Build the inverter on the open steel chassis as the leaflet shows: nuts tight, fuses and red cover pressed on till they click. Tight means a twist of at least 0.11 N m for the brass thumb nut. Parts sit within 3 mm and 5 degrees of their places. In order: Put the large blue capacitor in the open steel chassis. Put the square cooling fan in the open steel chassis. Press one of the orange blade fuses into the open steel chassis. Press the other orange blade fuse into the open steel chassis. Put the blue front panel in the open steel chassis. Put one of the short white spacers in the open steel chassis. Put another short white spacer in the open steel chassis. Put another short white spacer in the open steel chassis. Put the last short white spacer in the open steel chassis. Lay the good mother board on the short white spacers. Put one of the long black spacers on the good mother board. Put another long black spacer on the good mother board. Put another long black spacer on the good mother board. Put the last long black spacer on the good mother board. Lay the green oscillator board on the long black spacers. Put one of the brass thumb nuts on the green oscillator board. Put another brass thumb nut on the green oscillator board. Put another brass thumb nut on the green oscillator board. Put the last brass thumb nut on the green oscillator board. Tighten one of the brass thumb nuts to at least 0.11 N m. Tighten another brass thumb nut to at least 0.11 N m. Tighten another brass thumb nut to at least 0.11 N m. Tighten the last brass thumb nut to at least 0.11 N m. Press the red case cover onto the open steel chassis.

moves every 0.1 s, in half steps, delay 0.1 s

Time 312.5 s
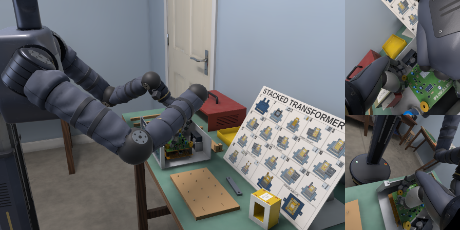C521 R494621501499600501411499546015t514530623i523560624m506561624r490541558l478541552e475587429 L505621533500600500400500495019t515470625i523436625m507436625r490460566l478461559e427604585

Rt501500501i500502501m499500500e507490496 Lt500500499i500505500
R498500500500502500500t501509498i500498499m499497498r500500499l500500501 L500500500502502500500t500495498i500501499m500501499
R500502500500538500500t502519495i499494498m499493497r500500497l500500497e490500465 L502500500502538500500t501491497i500502498m499503498r500499498l501500498
R500502500500584500500t502521493i499492497m500491496 L500500500500586500500t501490497r500500497
R498500500500608500500i499492497r500500497e449530422 L500498502498610500500t501489497i499503499m500503499l501500497
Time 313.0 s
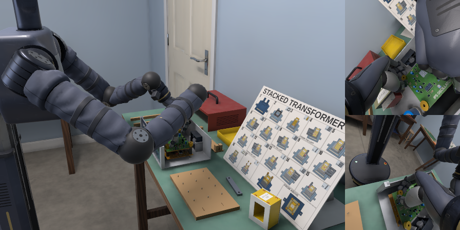C521 R494621500500600500416500554010t515533624i523559624m506557624r490540565l479539558e475585426 L504622533499600501400499505012t515468624i523440625m506441625r490460565l479461559e427603587

R498500500500612500500i499491497m500493497r500500497l501501498 L500498502498612500500t500487496i499503499m500504498r500500497
R498500500500612500500l501501498 L502498500498610500500t500486496i499505499m500506498r500500497l500500498
R496500501502608499500i498493498r500500497l501501498e446526452 L502498499498608500500t499484495i499507498m500507497l500500498
R496500501502608499500t504519493m500492496l500500498e448538475 L500498498498608500500t499481493i499508497m500508496r500500497l500500498
R498500501500610500500r500501497l500500498 L500498498498610501500l500499498
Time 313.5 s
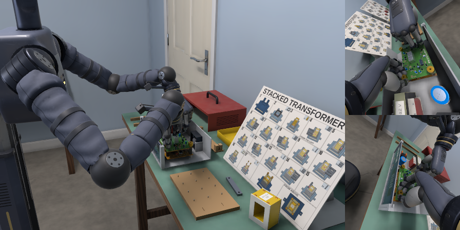C521 R494621500500600499503501600008t513534623i524557624m506557624r490540560l479540554e461592408 L504622533500600502453498588009t517465624i523441625m506442625r491460561l479460555e432591597

R498500501500594500500t506518494i498492497l500500498 L500496498496596501500r499499497l500499498
R498498501502552499500 L500496498496552499500l500499498
Rr500501498l500501499 L499496498498516500500
hold
Rt504517494r499501499l500501499 Lm499508497r500498499l500499499
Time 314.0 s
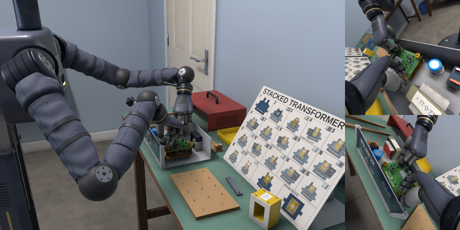C521 R494621500500600500563500578008t515534624i523558625m507557624r490541557l479541552e454599409 L504622533500600500515500599008t516465624i523442624m506442624r490459557l478459552e442584590

R497498503500500500500t503510497i499495498m499495498r500501500 L499496498500502500500t499489496i499504498m500505498r500499499
R497500503500504500500t500502500i500499500m500499500r500500501l500499500 L499496498500504500500t500498500i500501500m500501500r500501500l500501500
R498498501500506500500t500499500i500501500m500501500l500499501 L499496498500506500500t500501500i500499500m500499500r500501501l500501501
R498498501500502500500t500498500i500503500m501503500r500499500 L500496498500502500500t500502500i500497500m500497500
R498496501500480500500t501497500i500503500m500503500 L500496498500480500500t500502499i500497500
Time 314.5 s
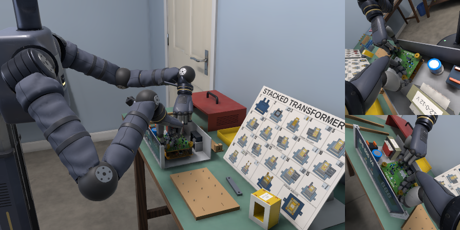C521 R494621500500600500565500576011t514532624i524559625m506558625r490542557l478541551e454600409 L504622533500600500518500598011t516467625i524441624m506441625r490459557l478459552e443584590

R498496501498436501500e518472486 L500494500500438500500
R500496500498402501500t501499500 L498496501502404500500i500501500e440540543
R500496500500392500500i500501500m500500499 L498498501500390500500e436554526
R502498499502390500500i500501500m500502500r500500502l501500501 L500500500500388498500t499501500i500500501m500498500r500500502l501501502e442560502
R502498499502388500500i500501500r500500503l501499502e548480551 L500500500500388498500t499501501i500498501r500501504l501502503
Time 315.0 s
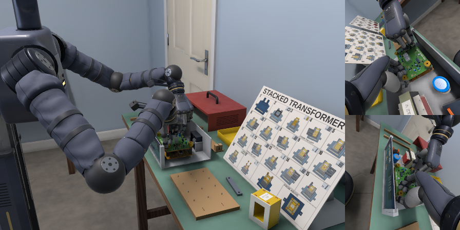C521 R493621500500600499507501600016t515530624i524562625m506561624r490541557l478540552e461592408 L504621533499600501456499590015t516469624i524439624m506439625r490459557l478459552e432592596

R500500500502388500500i500501500m500502501r500500504l501498503 L500502500500388500500i500497501l501501505
R500504500500386502500i500502500r500500502l500499504 L500504500500386500500t499501500m500499500r500500506
R502506500500392502500m500501500r500500502 L500506500500392498500r500500504l500500503
R502502500500432502500m500501500r500500502l500500503 L500504500502432499500r500499503
R498500500498476500500 L500502498502476500500r500500502l500500502
